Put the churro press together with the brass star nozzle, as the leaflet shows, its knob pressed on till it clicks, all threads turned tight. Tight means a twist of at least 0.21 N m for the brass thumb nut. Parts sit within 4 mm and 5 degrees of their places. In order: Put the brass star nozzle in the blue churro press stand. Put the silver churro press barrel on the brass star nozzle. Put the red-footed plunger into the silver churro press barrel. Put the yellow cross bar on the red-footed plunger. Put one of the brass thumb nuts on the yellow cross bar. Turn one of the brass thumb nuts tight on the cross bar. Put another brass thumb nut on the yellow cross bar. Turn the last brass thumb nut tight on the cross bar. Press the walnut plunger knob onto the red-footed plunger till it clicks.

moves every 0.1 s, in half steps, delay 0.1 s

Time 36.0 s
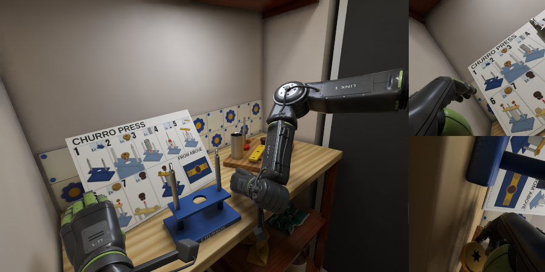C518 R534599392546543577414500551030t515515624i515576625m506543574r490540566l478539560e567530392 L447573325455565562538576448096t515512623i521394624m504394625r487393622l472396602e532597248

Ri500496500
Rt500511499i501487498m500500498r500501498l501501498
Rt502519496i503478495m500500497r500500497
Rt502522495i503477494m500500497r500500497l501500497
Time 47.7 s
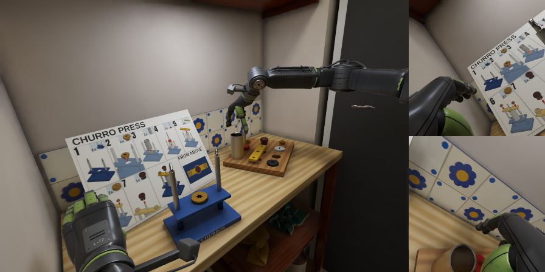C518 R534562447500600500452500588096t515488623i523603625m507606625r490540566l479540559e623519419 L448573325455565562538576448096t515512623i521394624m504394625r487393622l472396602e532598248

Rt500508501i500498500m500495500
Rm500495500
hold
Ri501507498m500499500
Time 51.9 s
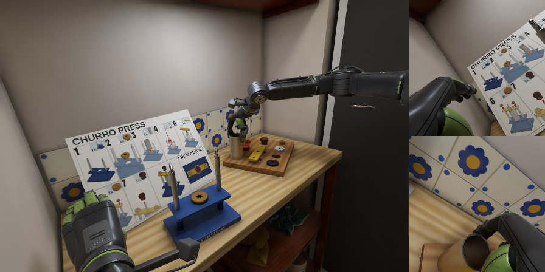C518 R534574446500600500451500587074t516505625i523595627m506593626r491540560l478540554e623523419 L448573325455565562538576448096t515512623i521394624m504394625r487393622l472396602e532597248

Rt499497500i501505499r499500504l500500502
Ri500499500
Ri500495500r500500502
Ri500494500l500500502
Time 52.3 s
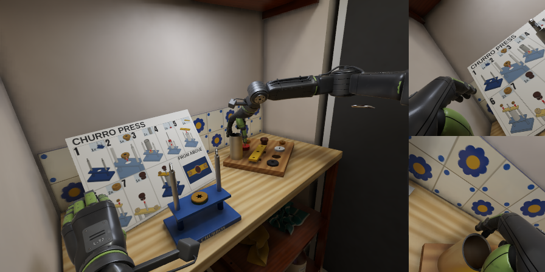C518 R534574446500600500451500587087t515497625i524600626m506597625r490540565l478540557e623523419 L448573325455565562538576448096t515512623i521394624m504394625r487393622l472396602e532597248

Rr500500501
Rt500504500i500496500m500494501l501499502
Ri500496500
Ri500496500
Rt500503500i500496500m500495500
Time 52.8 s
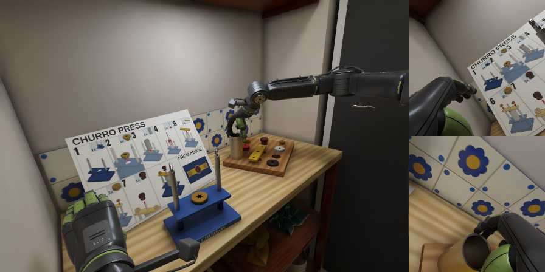C518 R534574446500600500451500587078t515500625i524593626m506592626r490540566l479539559e623523419 L448573325455565562538576448096t515512623i521394624m504394625r487393622l472396602e532597248

Rt500503500i500496500
Rt500503500i500496500m501495500
Rt500503500i500496500m501495500
Rt500503500i500496500m500495500
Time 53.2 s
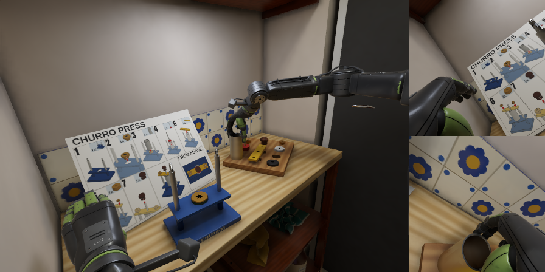C518 R534574446500600500451500587069t515504625i524588626m506587626r490540566l479539559e623523419 L448573325455565562538576448096t515512623i521394624m504394625r487393622l472396602e532597248

Rt500503500i500496500m500495500
Rt500504500i500496500m500494500
Ri500495500m500494500
Rt500504500i500495500m500500499
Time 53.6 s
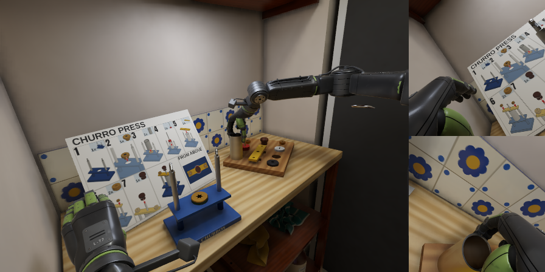C518 R534574446500600500451500587060t515507625i524583626m506581626r490540566l479539559e623523419 L448573325455565562538576448096t515512623i521394624m504394625r487393622l472396602e532597248

Rt500504500i500495500
Rt500504500i500495500
Rt500504500i500501500m500501500
Rt500500499i500499500
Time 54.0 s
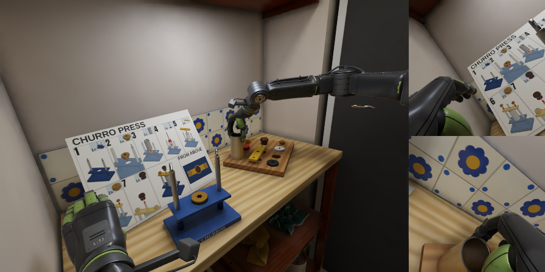C518 R534574446500600500451500587053t515512625i524578626m506580625r490540566l479539559e623523419 L448573325455565562538576448096t515512623i521394624m504394625r487393622l472396602e532597248

Rt500509499i499494499m500495499r500500499l500501499
Rt501519497i499489498m500490498r500500497l500500498
Rt502526495i499486497m499488497l501500497
Rr500500497l501501497
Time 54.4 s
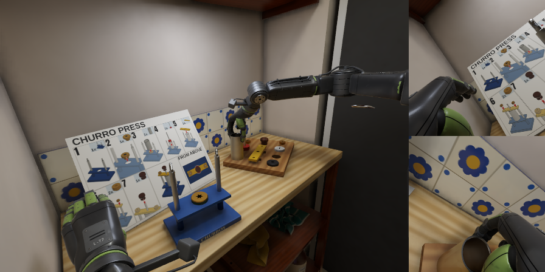C518 R534574446500600500451500587048t515514624i524578625m506577624r490540565l479539558e623523419 L448573325455565562538576448096t515512623i521394624m504394625r487393622l472396602e532597248

Rt502526495i499484497m500489498r500500497
Rr500500497l500500498
Rr500500497l500500498
Rl500500498
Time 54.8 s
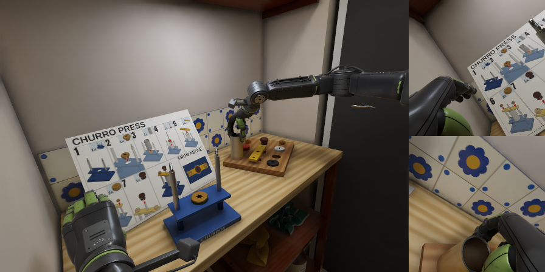C518 R534574446500600500451500587047t515515624i524577625m506576625r490540561l479540555e623523419 L448573325455565562538576448096t515512623i521394624m504394625r487393622l472396602e532597248

R502494499r500501497l500501498
R502490499
R502482499
R500474496t503526494r500501499l500501499
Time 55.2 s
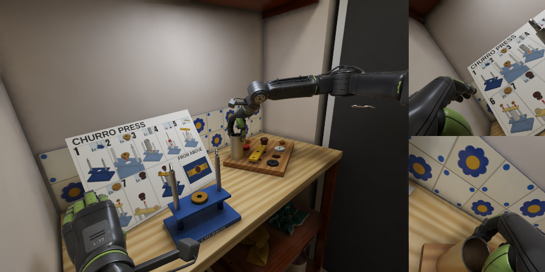C518 R534574447500600500451500587047t515515624i525577625m507576625r490541558l478541552e623523419 L448573325455565562538576448096t515512623i521394624m504394625r487393622l472396602e532597248

R489460485
R475446472
R459438456r499501499
R449438441
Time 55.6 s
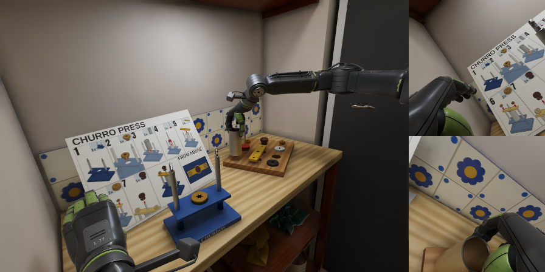C518 R531566444499600500451500587047t515515624i525577625m507576625r490542557l478542551e621520419 L448573325455565562538576448096t515512623i521394624m504394625r487393622l472396602e532597248

R441440432
R440444430
R440446430e427466479
R443446427e431460475
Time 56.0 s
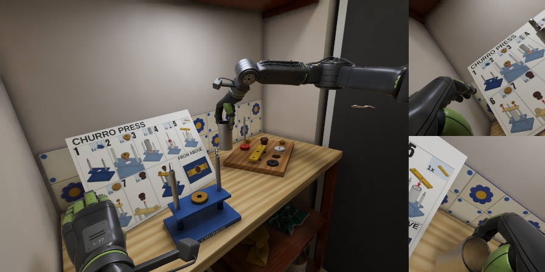C518 R519554431500600500451500587047t515515624i525577625m507576625r490542556l478542551e608515417 L448573325455565562538576448096t515512623i521394624m504394625r487393622l472396602e532597248

R450446423500498500500
R455450420
R460450417
R465452412
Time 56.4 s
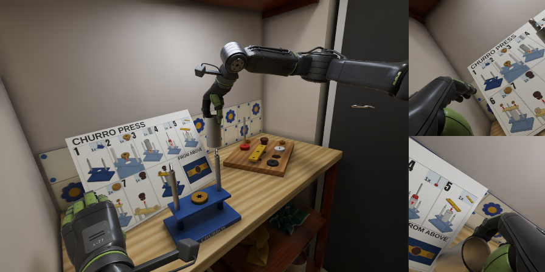C518 R508543414500600500451500587047t515515624i525577625m507576625r490542556l478542551e594508411 L448573325455565562538576448096t515512623i521394624m504394625r487393622l472396602e532598248

R473454410
R478454407
R482456407t504526495i497484497r500501499e452464456
R484456406e458450450
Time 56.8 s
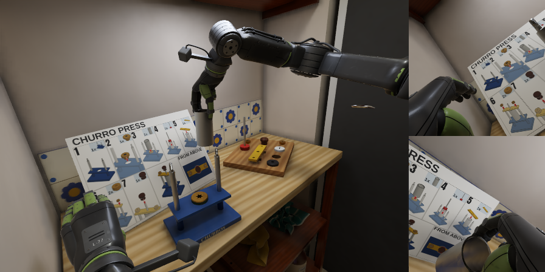C518 R501534395500600500451500587046t515515624i525577625m507576625r490542556l478542551e582502403 L447573325455565562538576448096t515512623i521394624m504394625r487393622l472396602e532598248

R484456406e463446445
R484458406e464446440
R485464408e467450436
R486472414e474454437
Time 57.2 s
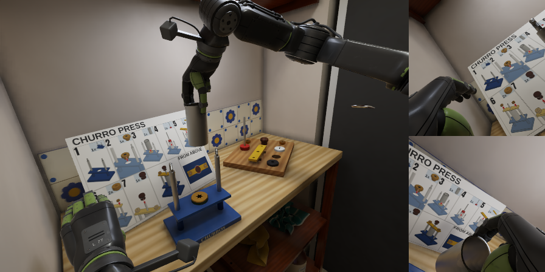C518 R496525374500600500450500587047t517515624i523577625m506575625r490543556l478542551e574491391 L447573325455565562538576448096t515512623i521394624m504394625r487393622l472396602e532597248

R489490435t501527494e482466451
R495504459498498501500e488482470
R501506481e493498488
hold
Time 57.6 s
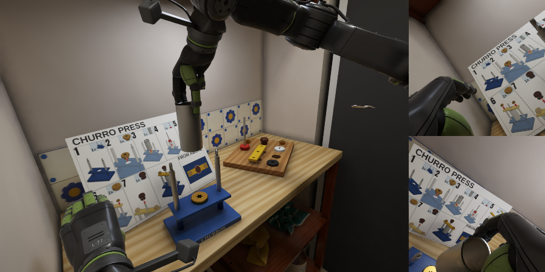C518 R493523360500600500450500587047t517515624i523577625m506575625r490543556l478542551e570483381 L447573324455565562538576448096t515512623i521394624m504394625r487393622l472396602e532597248

R503498501500500500500
Rt500526495m500490497
R504502500
R507524501502500499500
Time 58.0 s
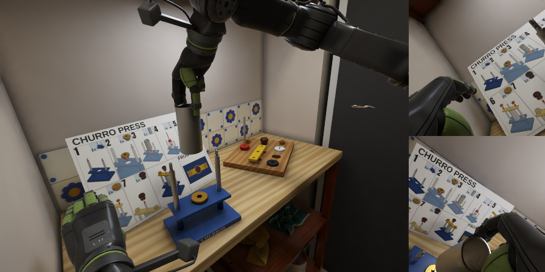C518 R493524359500600500450500586047t516515624i523577625m506575625r490543556l478542551e569484380 L448573325455565562538576448096t515512623i521394624m504394625r487393622l472396602e532598248

R511554503503500498500
R509580504
R506592503502500499500
R505594502
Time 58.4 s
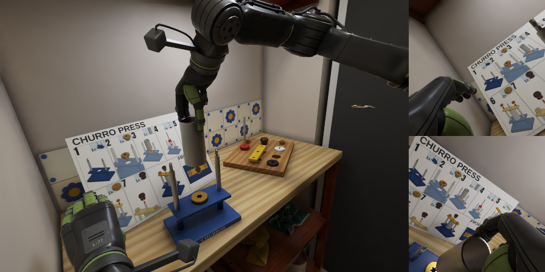C518 R494534360501600502450499586047t515514624i523577625m506575625r490543556l478542551e568489383 L447573325455565562538576448096t515512623i521394624m504394625r487393622l472396602e532598248

R503586498e485558515
R503564498e488550511
R503540498
R504522500
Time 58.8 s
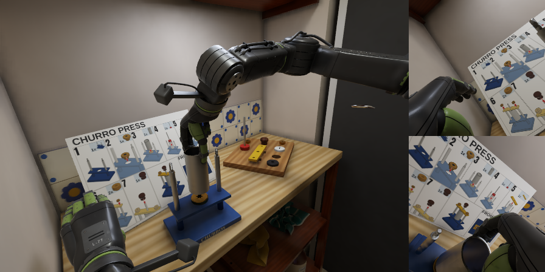C518 R494553360502600502450499587047t515514624i523577625m506575625r490543556l478542551e565500386 L447573325455565562538576448096t515512623i521394624m504394625r487393622l472396602e532597248

R504516500
R504514500
R503514501e497522504
R503512501e495528503
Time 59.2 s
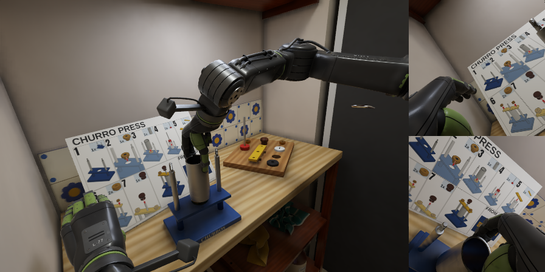C518 R495558360502600502450499587047t515514624i523577625m506575625r490543556l478542551e565503387 L447573325455565562538576448096t515512623i521394624m504394625r487393622l472396602e532597248

R503512501e498526505
hold
R504500500
hold
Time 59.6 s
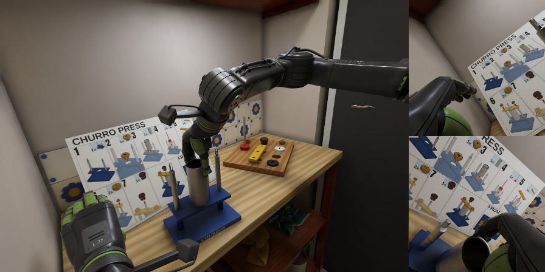C518 R494561360501600502450499587047t515514624i523577625m506575625r490543556l478542551e564507388 L447573325455565562538576448096t515512623i521394624m504394625r487393622l472396602e532598248

hold
Rt501521497i499489499m500492498
R502496499t500507500i500496500m500497500
Rt500499500i500501500m500501500
Rt500497500i500503500m500503500
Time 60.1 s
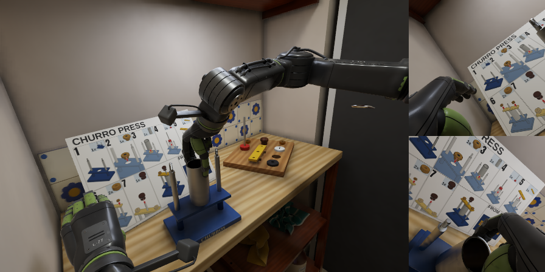C518 R494560360502600502450499587048t515514625i524577626m506576625r490543556l478542551e564507387 L447573325455565562538576448096t515512623i521394624m504394625r487393622l472396602e532598248

R504496500t500495500i499505500m500505500
R504490500t500487500i500515500m500516500r500498504l501498502
R504464503t500490500i500512500m500513500r500499504l501497503
R505436509t500495500i500506500m500508500r500498507l500498505
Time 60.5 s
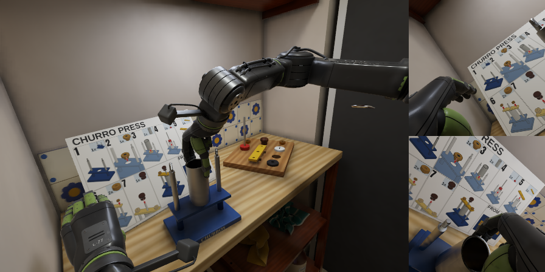C518 R495560360502600502450499587062t515507625i523585626m506583625r490542557l478541552e564507387 L447573325455565562538576448096t515512623i521394624m504394625r487393622l472396602e532598248

R515416526
R526414547r500500503l501500503
R538436573r500500502l501500502e552468544
R546464591r500500502e567484559
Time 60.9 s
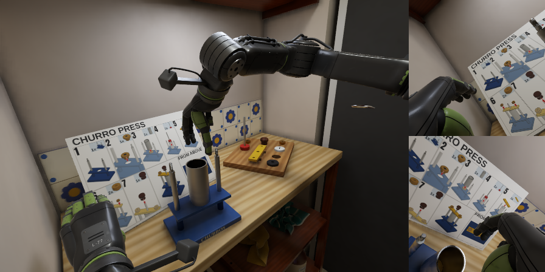C518 R497544365501600502450499587075t515502625i523591626m506591625r490540563l478539557e569500391 L447573325455565562538576448096t515512623i521394624m504394625r487393622l472396602e532598248

R551486600498500501500r500500502l500500502e571500561
R551500600e574510559
R553508599
R553510599
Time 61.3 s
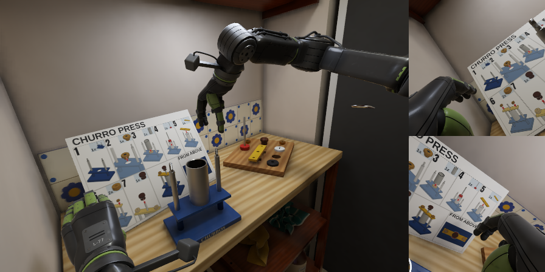C518 R507540386501600501450499587075t515502625i523591626m506591625r490541566l479539559e585499403 L448573325455565562538576448096t515512623i521394624m504394625r487393622l472396602e532597248

R551510600500502500500
R551508600
R551508600e576514529
R550508598e573514524
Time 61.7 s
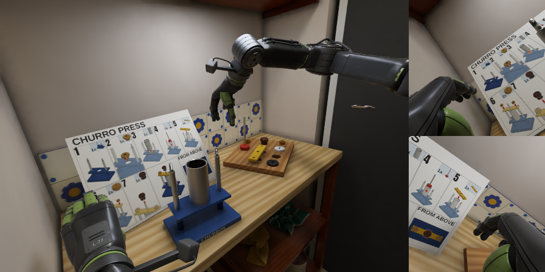C518 R518542407501600501451500587075t515502625i523591626m506591625r490541566l478539559e601503413 L448573325455565562538576448096t515512623i521394624m504394625r487393622l472396602e532597248

R550506598e567512518
R551508600
R551508600
R550508598
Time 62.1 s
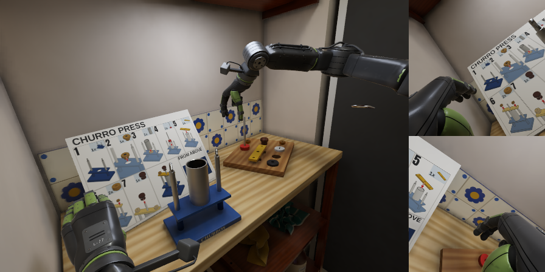C518 R528545429501600501450500587075t515502625i523591626m506591625r490541566l478539559e616506417 L448573325455565562538576448096t515512623i521394624m504394625r487393622l472396602e532597248

R550508598500502500500
R550508598
R550506598e535510501
R547508593e523506501
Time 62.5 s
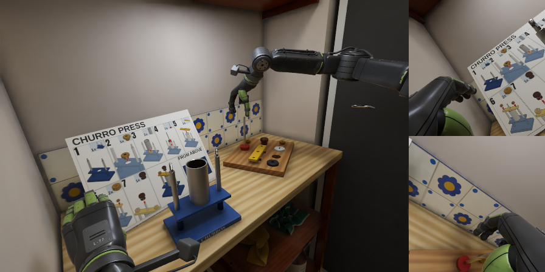C518 R539547450501600500451500587075t515502625i523591626m506591625r490541566l478539559e626511418 L448573325455565562538576448096t515512623i521394624m504394625r487393622l472396602e532597248

R537504575e518508499
R528504553e507506501
R516500528
hold
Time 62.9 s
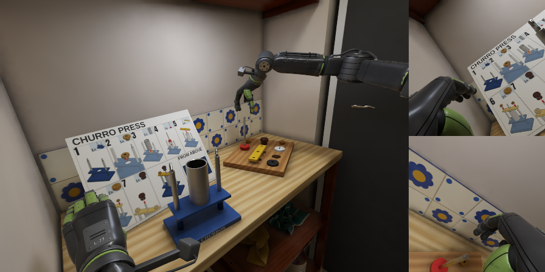C518 R547549467501600500451500587075t515502625i523591626m506591625r490541566l478539559e630512419 L448573325455565562538576448096t515512623i521394624m504394625r487393622l472396602e532597248

hold
hold
hold
hold
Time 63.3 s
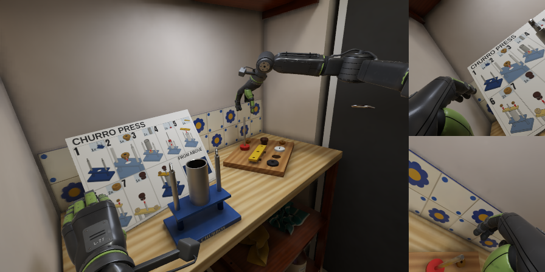C518 R548549468501600500451500587075t515502625i523591626m506591625r490541566l478539559e630512419 L448573325455565562538576448096t515512623i521394624m504394625r487393622l472396602e532597248

R500496496
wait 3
R501504497t500503500i500497500m500495500
R500510496498500501500
R500514496m500495500
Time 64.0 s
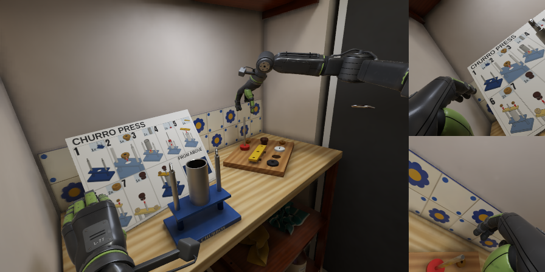C518 R548549468501600501451500587073t515502625i523591626m506590625r490541566l478539559e630512419 L448573325455565562538576448096t515512623i521394624m504394625r487393622l472396602e532597248

R498512497t500503500i500497500m500495500
R500512496501500502500m500495500
R499510494t500503500i500497500m500495500
R500510496t500503500i500497500m500495500
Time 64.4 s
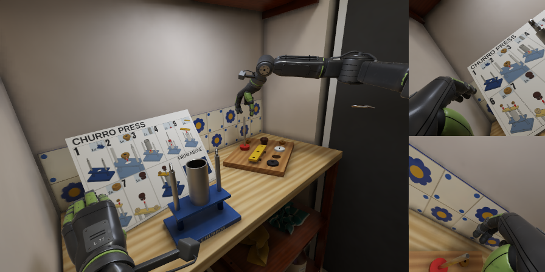C518 R547552468500600500451500587064t515506625i523587626m506583625r490541566l478539559e631513419 L448573325455565562538576448096t515512623i521394624m504394625r487393622l472396602e532597248

R500510496i500497500m500495500
R500510496t500503500i500497500m500495500
R500510496t500503500i500496500m500495500
R501508497t500503500m500495500
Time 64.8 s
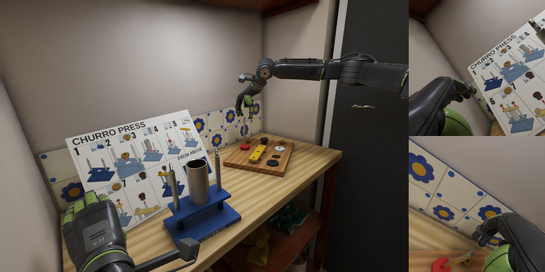C518 R547555467500600500451500587056t515509625i523583626m506577625r490541566l478539559e631515419 L448573325455565562538576448096t515512623i521394624m504394625r487393622l472396602e532597248

R501506497t500503500i500496500m500495500
R501506497t500504500i500495500m500495500
R501506497t500504500i500495500m500495500
R502506499t500505500i500494500m500495500
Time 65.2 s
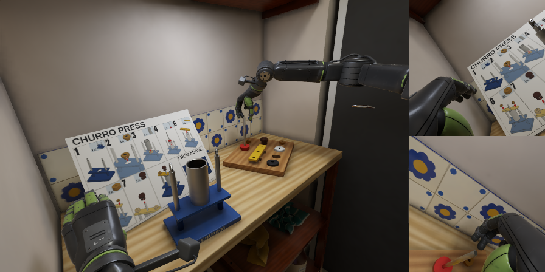C518 R547557467500600500451500587046t515513625i523578626m506570625r490541566l478539559e631515419 L448573325455565562538576448096t515512623i521394624m504394625r487393622l472396602e532597248

R502504499t500505500i500494500m500495500
R501504497t500506500i500493500m500495500
R501502497t500506500i500493500m500495500
R501502497t500506500i500493500m500495500
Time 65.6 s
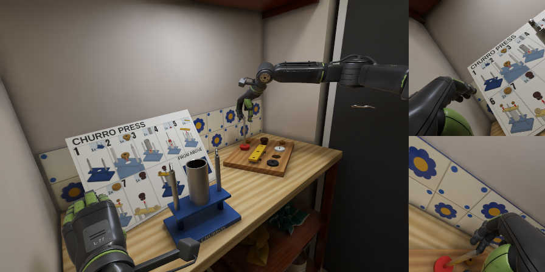C518 R547559467500600500451500587033t515519625i523570626m506564625r490541566l478539559e631516419 L448573325455565562538576448096t515512623i521394624m504394625r487393622l472396602e532597248

Rt500506500i500493500m500495500
Rt500506500i500493500m500495500
Rt500507500i500493500m500495500
Rt500507500i500493500m500495500
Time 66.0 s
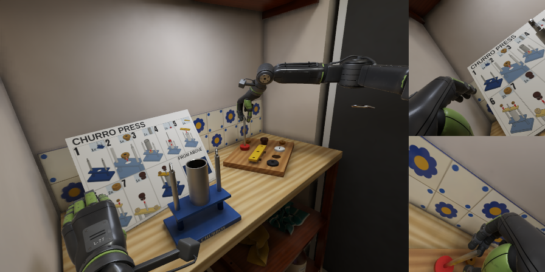C518 R547560467500600500451500587018t515526625i523561626m506558626r490541566l478539559e631516419 L448573325455565562538576448096t515512623i521394624m504394625r487393622l472396602e532597248

Rt500507499i500493499m500494499
Rt500507499i500493499
Rt500506500m500498500
Rt500503499i500498499
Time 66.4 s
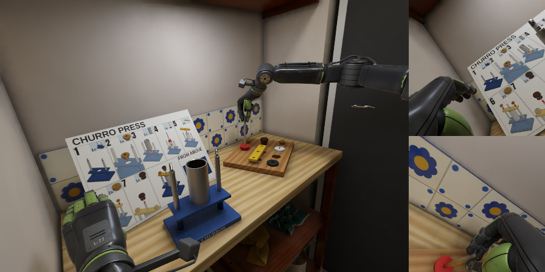C518 R547560467500600500451500587004t515534625i524553626m506552625r490541566l478539559e631516419 L448573325455565562538576448096t515512623i521394624m504394625r487393622l472396602e532597248

Rt501507497i499496498m500497498r500500498l501500499
Rt502511496i498494497m499495497r500500497l501500497
hold
Ri498493497m500496498r500500497l501500497
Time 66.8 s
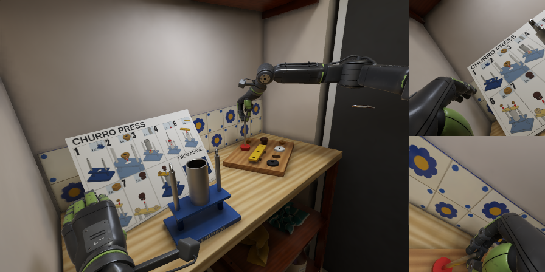C518 R547560467500600500451500587001t515536624i524553625m506550624r490541564l479539558e631516419 L448573325455565562538576448096t515512623i521394624m504394625r487393622l472396602e532597248

Ri498492497m500498499r500500497
Rl501501498
Rr500500497l500500498
hold
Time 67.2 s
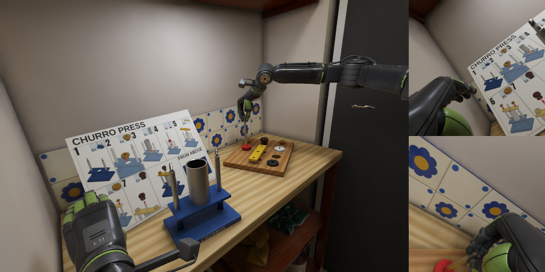C518 R547560467500600500451500587000t515537624i524553625m506549624r490540561l479539555e631516419 L448573325455565562538576448096t515512623i521394624m504394625r487393622l472396602e532597248

Rr500501497l500500498
R502494499
R502490499
R501482497i498491497m500499500r500501498l500501499
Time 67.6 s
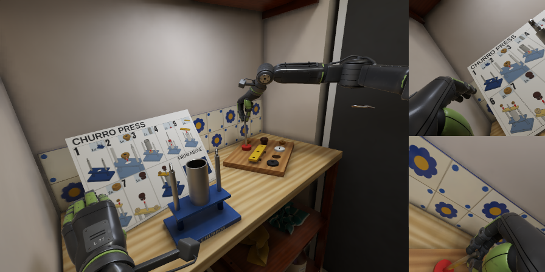C518 R547559467500600500451500587000t515537624i524553626m506549624r490541558l479539552e631516419 L448573325455565562538576448096t515512623i521394624m504394625r487393622l472396602e532597248

R496476493
R483470478
R467466457t502510497m500498499r499501499l500501500
R451458438e467474498
